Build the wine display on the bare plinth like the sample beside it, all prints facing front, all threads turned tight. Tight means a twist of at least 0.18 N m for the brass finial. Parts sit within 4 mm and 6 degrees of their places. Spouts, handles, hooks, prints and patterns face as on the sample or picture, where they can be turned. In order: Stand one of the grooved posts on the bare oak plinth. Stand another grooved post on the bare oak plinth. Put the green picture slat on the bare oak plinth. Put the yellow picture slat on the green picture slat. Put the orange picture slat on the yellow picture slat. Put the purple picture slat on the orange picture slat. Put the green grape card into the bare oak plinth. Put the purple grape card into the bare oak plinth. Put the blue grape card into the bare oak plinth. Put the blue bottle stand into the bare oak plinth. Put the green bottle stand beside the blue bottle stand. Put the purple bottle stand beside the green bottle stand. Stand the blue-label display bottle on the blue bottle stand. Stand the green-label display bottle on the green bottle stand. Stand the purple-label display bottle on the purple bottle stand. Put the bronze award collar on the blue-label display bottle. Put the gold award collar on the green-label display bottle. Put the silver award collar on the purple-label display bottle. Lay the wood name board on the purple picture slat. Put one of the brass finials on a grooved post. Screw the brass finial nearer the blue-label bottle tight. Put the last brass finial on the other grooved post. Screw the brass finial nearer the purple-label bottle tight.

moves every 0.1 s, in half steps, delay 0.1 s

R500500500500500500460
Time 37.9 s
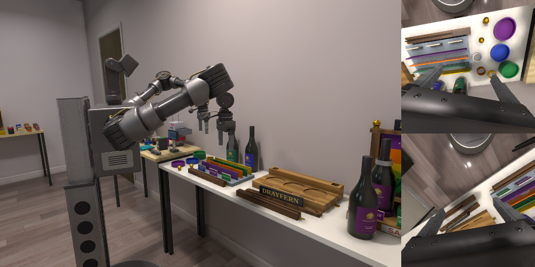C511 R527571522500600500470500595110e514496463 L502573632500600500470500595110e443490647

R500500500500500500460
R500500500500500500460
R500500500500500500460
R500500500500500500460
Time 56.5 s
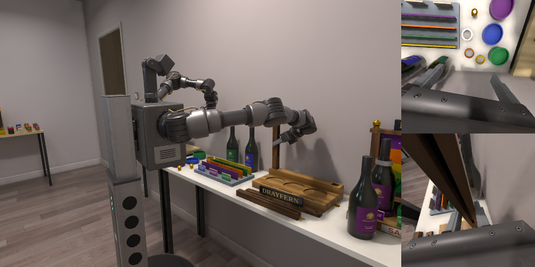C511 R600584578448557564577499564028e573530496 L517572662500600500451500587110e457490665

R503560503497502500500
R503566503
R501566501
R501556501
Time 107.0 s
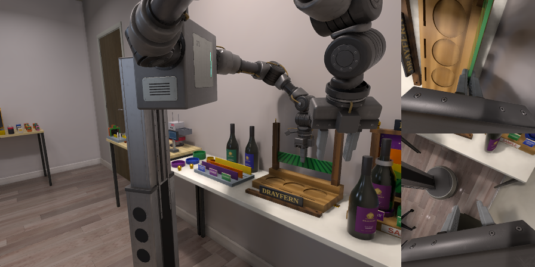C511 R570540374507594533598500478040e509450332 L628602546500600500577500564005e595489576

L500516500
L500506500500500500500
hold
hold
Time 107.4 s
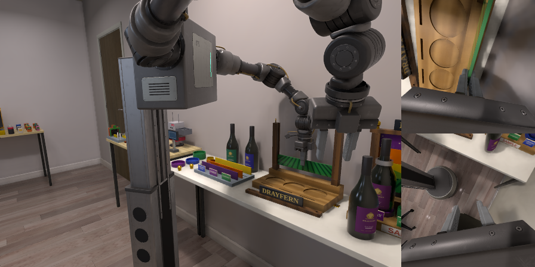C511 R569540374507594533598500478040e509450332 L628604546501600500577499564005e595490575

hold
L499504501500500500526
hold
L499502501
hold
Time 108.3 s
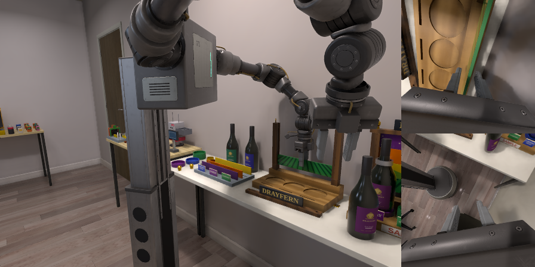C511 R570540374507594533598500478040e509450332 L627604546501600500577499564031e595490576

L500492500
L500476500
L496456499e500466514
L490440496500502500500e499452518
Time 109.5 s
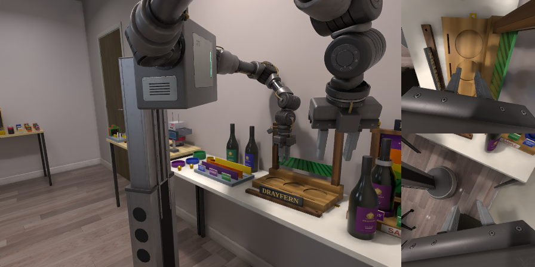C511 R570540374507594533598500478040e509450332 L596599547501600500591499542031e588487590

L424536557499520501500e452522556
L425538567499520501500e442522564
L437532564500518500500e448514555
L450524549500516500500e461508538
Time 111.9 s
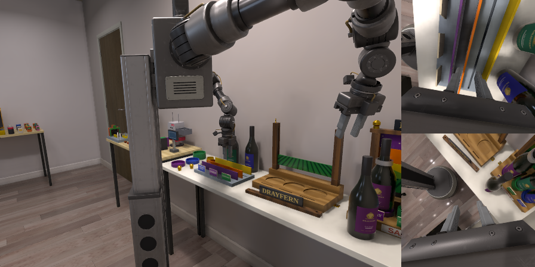C511 R606540424493594533598500520040e568450360 L537607599500600500577500564031e515492636

hold
hold
hold
L506500514
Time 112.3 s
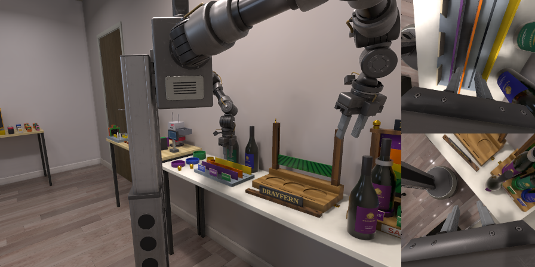C511 R606540423493594533598500520040e568450360 L537607598500600500577500564031e516492636

L512500528
L523498549
L530500564
L532506568
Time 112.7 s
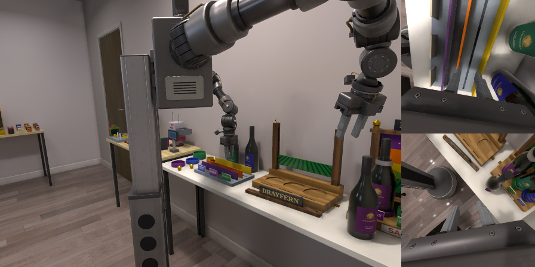C511 R606540423493594533598500520040e568450360 L543607609500600500577500564031e514490637

L526514560
L515522536
L507526515
L501518501
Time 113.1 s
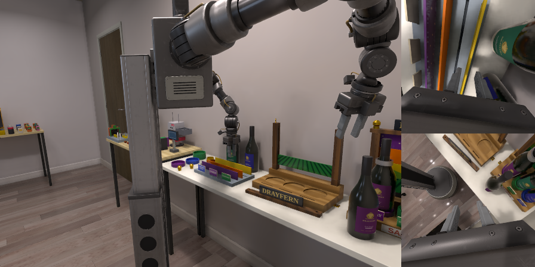C511 R606540423493594533598500520040e568450360 L545611616500600500577500564031e515491636

hold
hold
hold
L500500500
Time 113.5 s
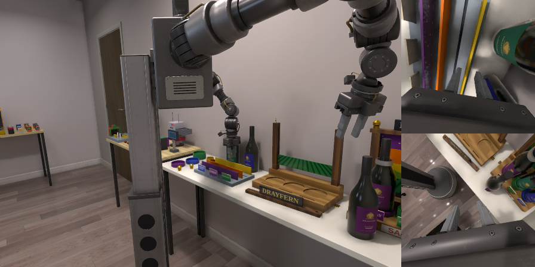C511 R606540423493594533598500520040e568450360 L545612616500600500577500564031e515492636

hold
hold
L500510500500502500500
L500520500
L499534501
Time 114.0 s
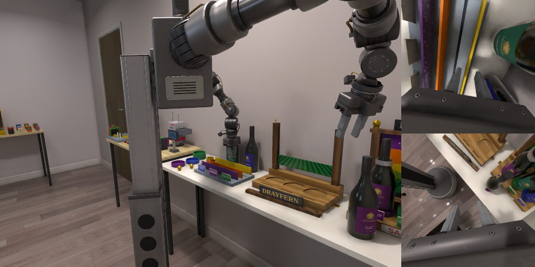C511 R606540423493594533598500520040e568450360 L545614616500600500578500563031e516493635

L500542503e522524485
L500546500
L501542499
L499534499
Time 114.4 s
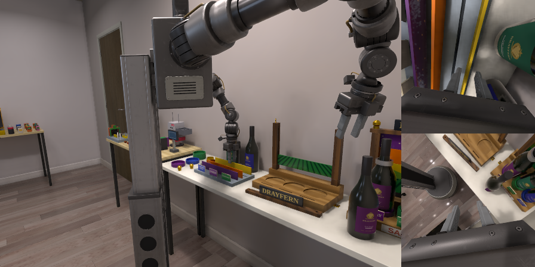C511 R606540423493594533598500520040e568450360 L546622616500600500578500563031e520499632

L500522500
L499510501
hold
L500500500
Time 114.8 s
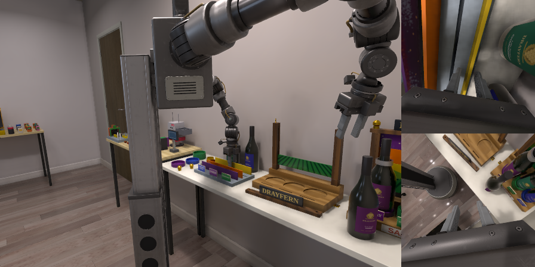C511 R606540423493594533598500520040e568450360 L546626616500600500578500563031e520501631

hold
L500500500499500501495
hold
hold
hold
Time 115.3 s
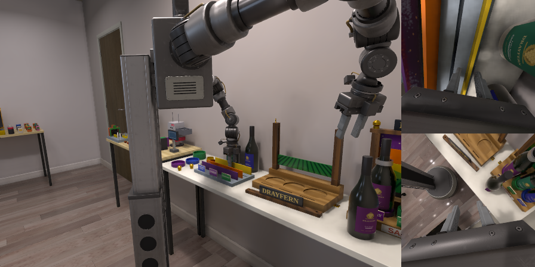C511 R606540423493594533598500520040e568450360 L546626616500600500578501563026e521501631

L499500499500500500495
hold
L500500500500500500495
hold
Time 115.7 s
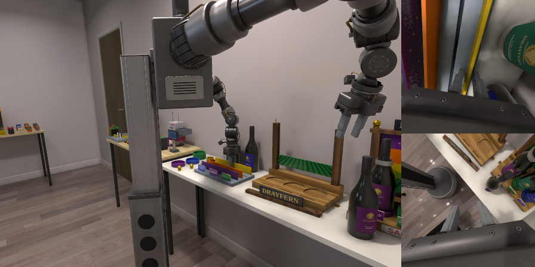C511 R606540423493594533598500520040e568450360 L545626616500600500578501563016e521501631

L500500500500500500495
hold
L500500500500500500497
hold
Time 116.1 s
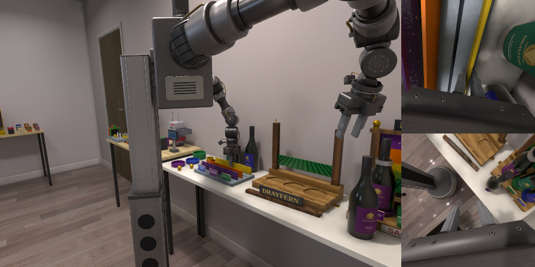C511 R606540423493594533598500520040e568450360 L545626616500600500578501563006e521501631

L500500500500500500497
hold
L500496500
L500476500
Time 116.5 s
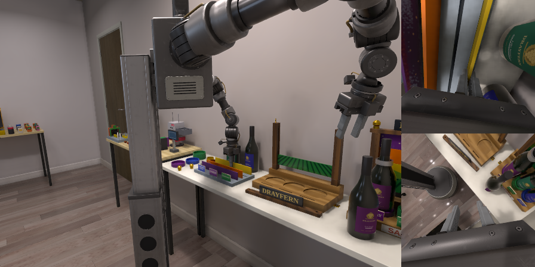C511 R606540423493594533598500520040e568450360 L545626616499600499578501563005e521501631

L500452500
L500424497501502499505
L500406494500506500500
L502402486499516501500e475438523
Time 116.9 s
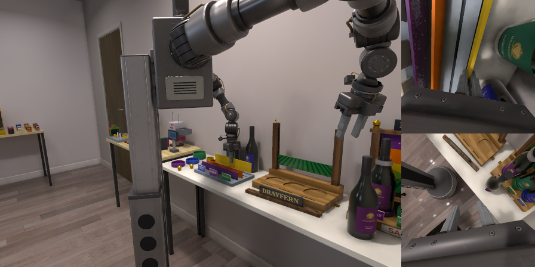C511 R606540423493594533598500520040e568450360 L546615616500600500578500562005e515492636

L505414477499526501500
L506422470499534501500
L506428467499538501500
L506430464500538503500
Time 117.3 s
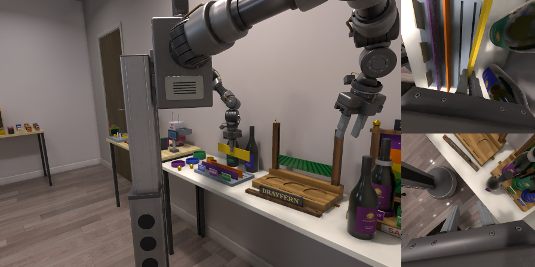C511 R606540423493594533598500520040e568450360 L547597611500600499589501546005e512483639

L506430464500540503500
L506430464500540503500
L508432466499538501500
L508432466499538501500e514470497
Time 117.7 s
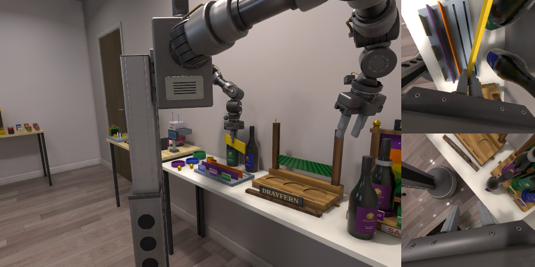C511 R606540423493594533598500520040e568450360 L548582604498600500598502519005e513477639

L508430466500540503500e521468495
L506430464501540501500e524466495
L505430466501538501500e521466492
L506430464500538503500e524466492
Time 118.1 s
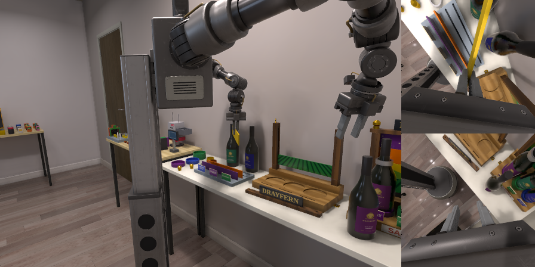C511 R606540423493594533598500520040e568450360 L549568597498600501600502490005e517470638

L508430466500540503500e528464488
L508430466500540503500e531456485
L508430466499540501500e531444479
L508432466499538501500e528438479
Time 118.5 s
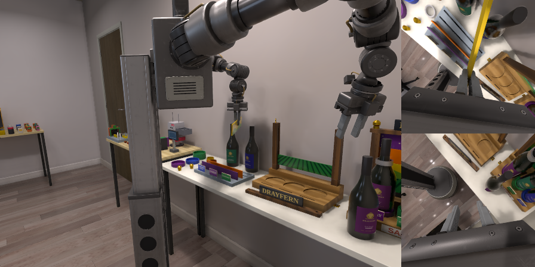C511 R606540423493594533598500520040e568450360 L550553590497600501593504463005e523461635

L509434464501538501500e532432475
L515440461501540501500e537438469
L522450460501540501500e541448465
L531462458500538503500e546454461
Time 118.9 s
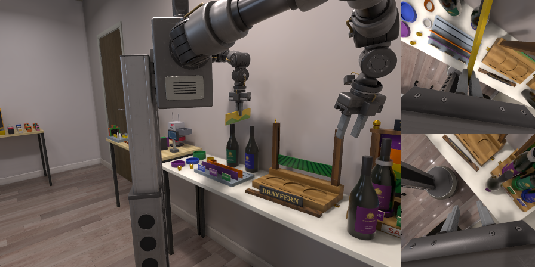C511 R605540423493594533598500520040e568450360 L553539581496600503576505435005e530449629

L541472456499538501500e550450451
L550484453500540500500
L554492452500540500500
L557498449501540501500
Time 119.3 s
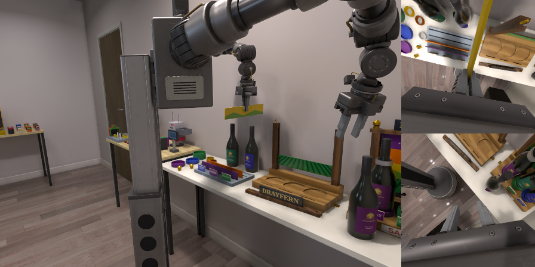C511 R606540423493594533598500520040e568450360 L562535573497600505558506418005e542441618

L558500450500538500500
L559500449501538499500
L559500449501538499500
L559498449500540500500
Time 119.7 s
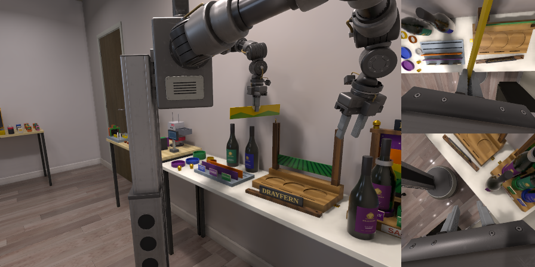C511 R606540423493594533598500520040e568450360 L575535561498600507529507405005e553440606

L558498450500540500500e541492439
L561500450501540499500e539490438
L561500450501538499500
L559498449501538499500
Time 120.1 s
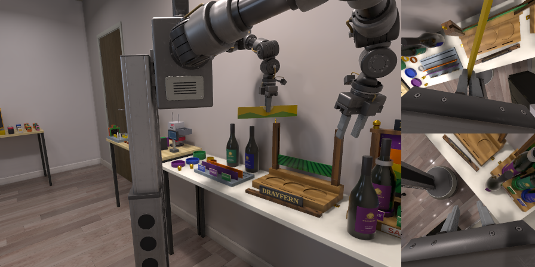C511 R606540423493594533598500520040e568450360 L586535551499600508504508400005e562439593

L559498449501540499500
L558500450501538499500
L560500452501538499500
L561500462501540499500
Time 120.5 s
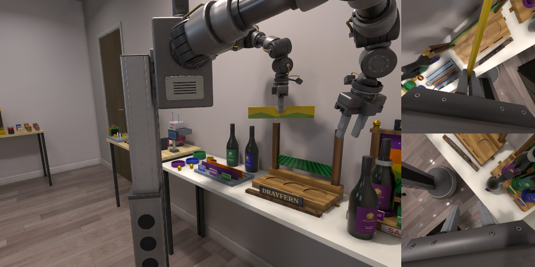C511 R606540423493594533598500520040e568450360 L599535541501600508477509403005e568439579

L560498471501540499500
L561498488501540499500
L558500505501538499500
L559500522499538499500
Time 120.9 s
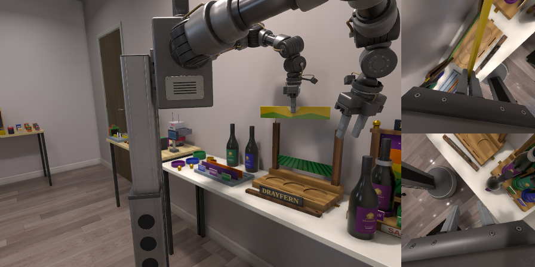C511 R606540423493594533598500520040e568450360 L612535536504600509450510414005e571440571

L559500534499538499500
L556504542501536499500
L551510540501532499500e506518500
L535524527501522499500e509536508
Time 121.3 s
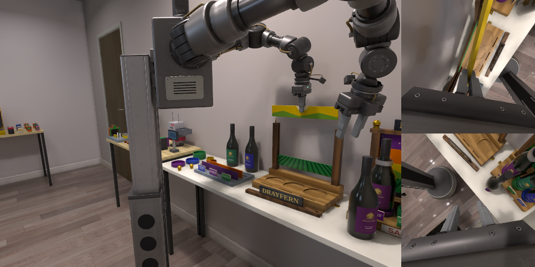C511 R606540423493594533598500520040e568450360 L623536543507600507429510430005e572442570

L519536515501514499500
L506538505
L500528503
L500514500
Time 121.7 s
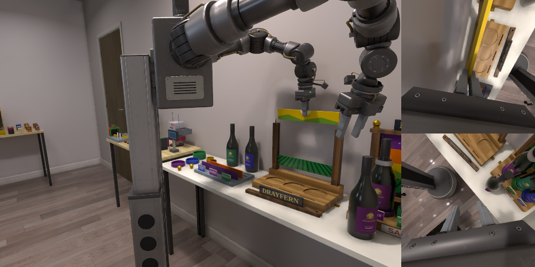C511 R606540423493594533598500520040e568450360 L627542546508599507423510437005e574448571

hold
L499500499
hold
hold
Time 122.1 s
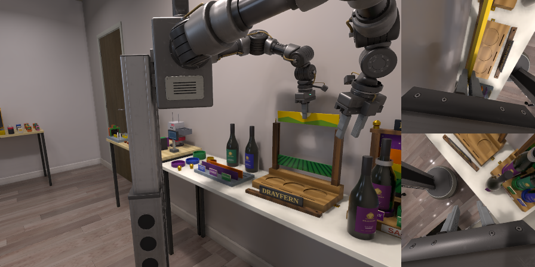C511 R606540423493594533598500520040e568450360 L627544545508599507423511437005e574449571

hold
hold
L499504501
L496510502
L496512502
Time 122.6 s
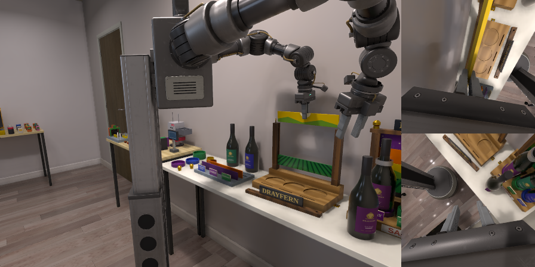C511 R606540423493594533598500520040e568450360 L627545546508599507423511437005e574450571

L499508501
L500504500
L497504497
hold
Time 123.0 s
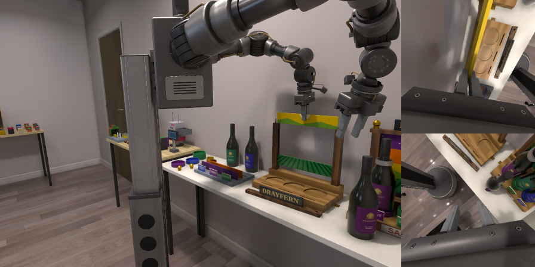C511 R606540423493594533598500520040e568450360 L626546545508599507423511437005e574450571

L497506497497498500500
L501510501492500509500
L503516503488500513500
L503512503490500510500
